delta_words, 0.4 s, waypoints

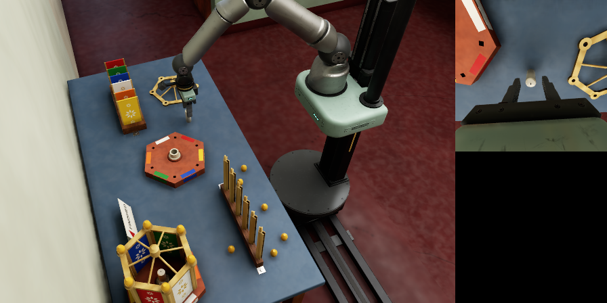R -162 1137 1178, 0 100 0, -36 0 93, 46. Camera 1202, 0 76 64, 100 0 0

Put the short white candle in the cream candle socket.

R down 18 tipaway 0
